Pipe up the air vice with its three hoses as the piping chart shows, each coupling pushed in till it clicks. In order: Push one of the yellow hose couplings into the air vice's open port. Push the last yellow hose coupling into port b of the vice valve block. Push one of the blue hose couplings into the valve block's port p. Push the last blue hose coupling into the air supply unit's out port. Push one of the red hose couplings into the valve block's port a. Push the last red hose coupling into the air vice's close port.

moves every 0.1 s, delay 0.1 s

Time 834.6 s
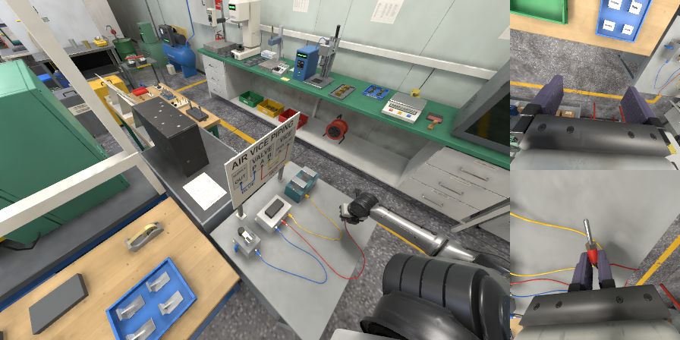C550 R605690341503599515598500482012e640616266 L397580215500600500568500573094e392560137

R505502523500481500500
R505501524500481500500
R503502524500481500500
R502504524500480500500
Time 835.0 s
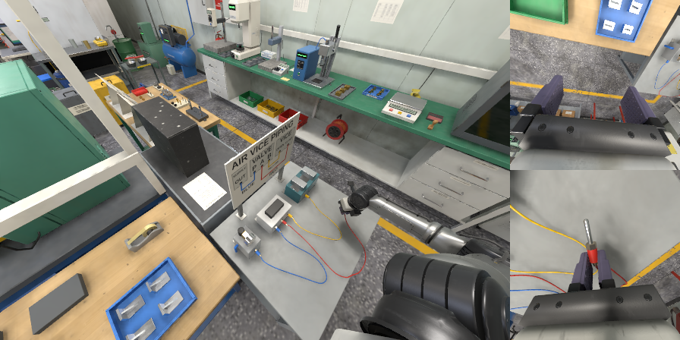C550 R607691351499599515600500510012e640614274 L397580215500600500568500573094e392560137

R501504524500480500500
R500504524500480500500
R498505524501481500500
R498506523501481500500
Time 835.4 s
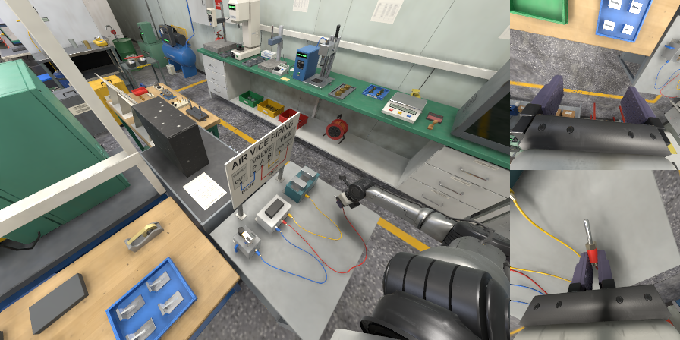C550 R608693361494599514593500538012e638612285 L397580215500600500568500573094e392560137

R496507523500481500500
R495507523500480500500
R493507522500481500500
R492508520500483500500
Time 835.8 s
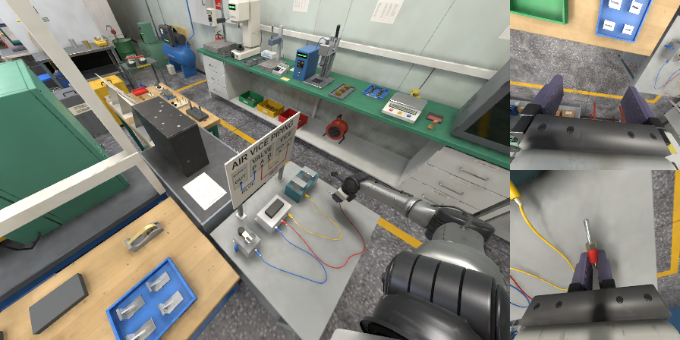C550 R606696371490599512579500562012e634612295 L397580215500600500568500573094e392560137

R489510521500488500500
R487512522500493500500
R486511520
R488509515
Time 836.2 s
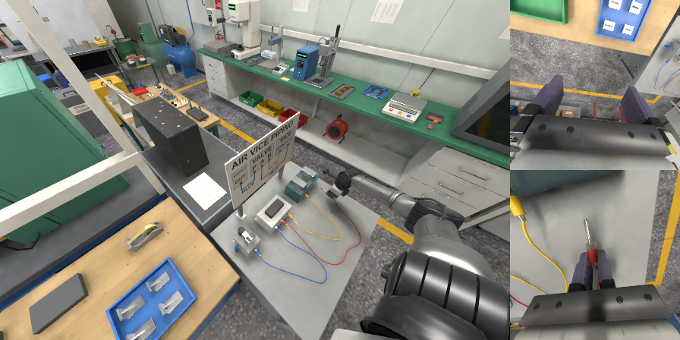C550 R601700379488599510568500573012e626615304 L397580215500600500568500573094e392560137

R492507509
R495505505
R497502503
hold
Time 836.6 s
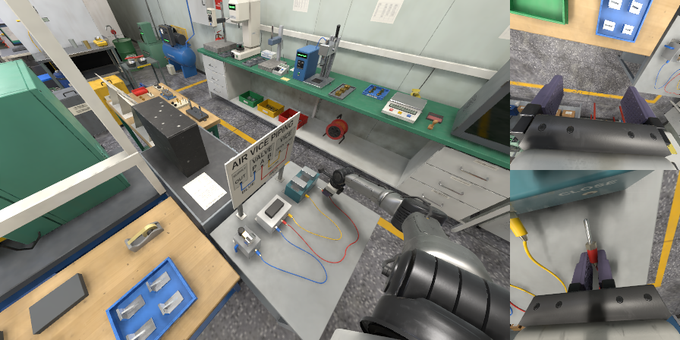C550 R598703383489599510569500573012e620619307 L397580215500600500568500573094e392560137

R500500500
hold
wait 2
R500501505
R499503509
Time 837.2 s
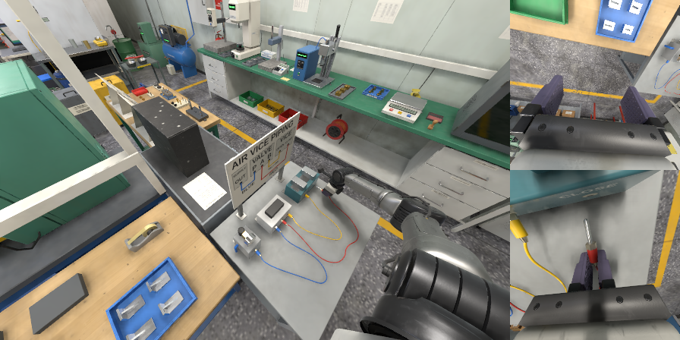C550 R598703383489599510569500573012e620619307 L397580215500600500568500573094e392560137

R498503511
R497502509
R497501507
R496501506
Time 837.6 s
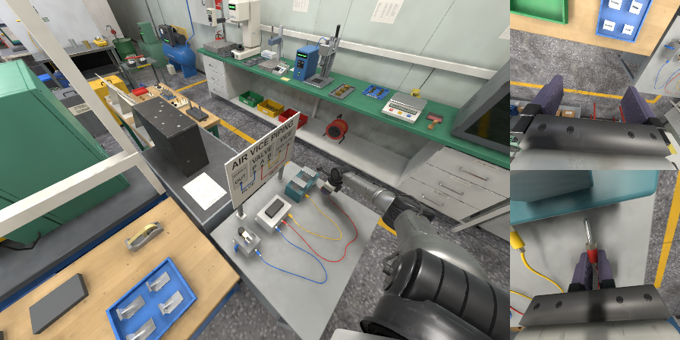C550 R597704387489599510569500573012e616621310 L397580215500600500568500573094e392560137

R493500506
R492499508
R489498510
R487498513
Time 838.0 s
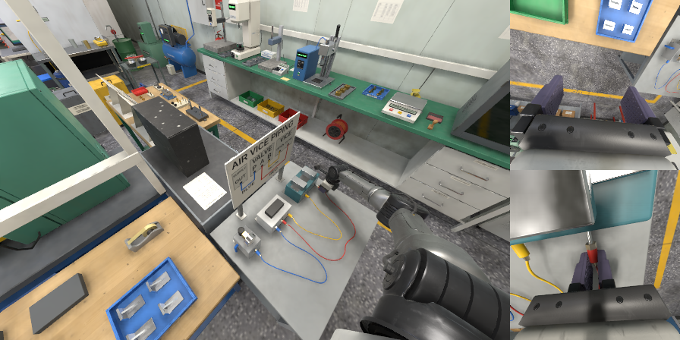C550 R594704390489599510568500573012e612622312 L397580215500600500568500573094e392559137

R487498513501500500500
R487498513
R488499511
R490499510
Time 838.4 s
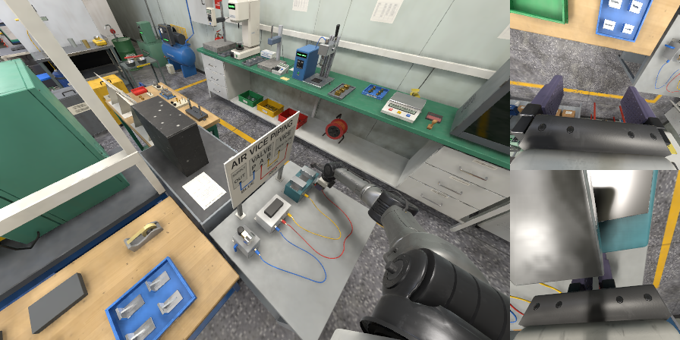C550 R590703393489599510568500573012e607623316 L397580215500600500568500573094e392559137

hold
hold
hold
R498499502
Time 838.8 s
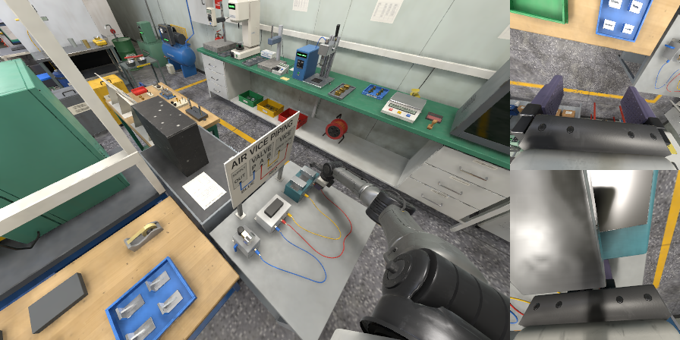C550 R590704394490599510568500573012e606623317 L397580215500600500568500573094e392559137

R501500499
hold
R501499499
hold
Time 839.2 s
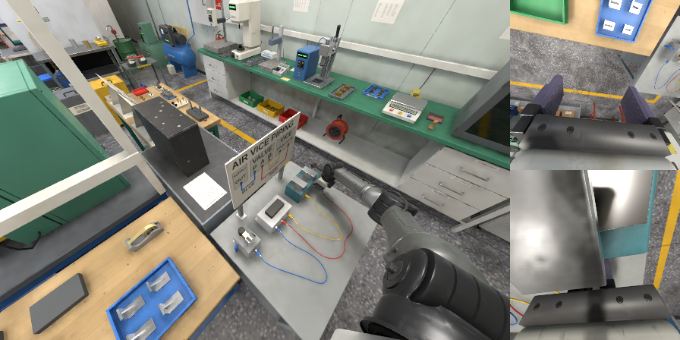C550 R590704394489599511569500573012e607623316 L397580215500600500568500573094e392560137

hold
R501499499500500500519
hold
R501499499
hold
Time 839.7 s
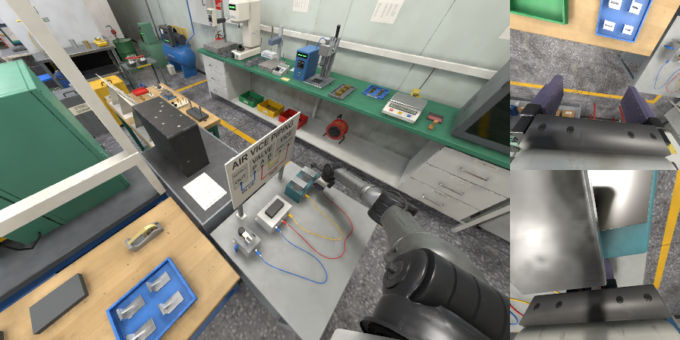C550 R590704393489599511569500573019e607623316 L397580215500600500568500573094e392560137

hold
hold
R501499500
R504494497
R508486493
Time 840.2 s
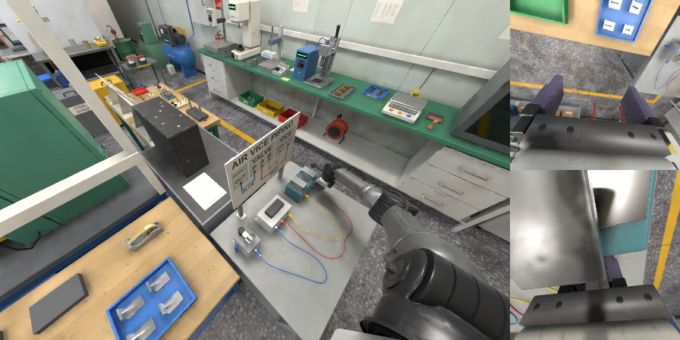C550 R591703393489599511569500573031e608623315 L397580215500600500568500573094e392560137

R514477488
R518471484
R522466479
R525463476
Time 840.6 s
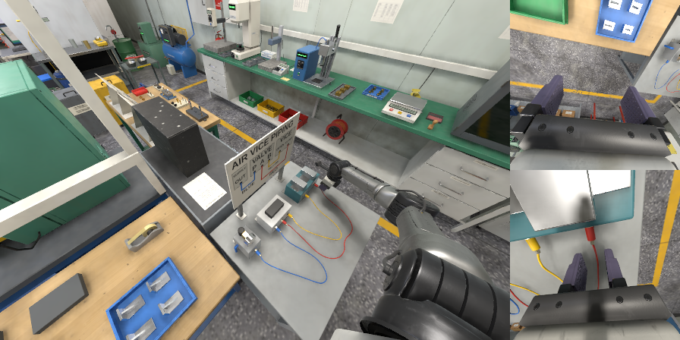C550 R596695389489599511569499573031e619616311 L397580215500600500568500573094e392560137

R526463475
R524466477
R519475482
R513485488
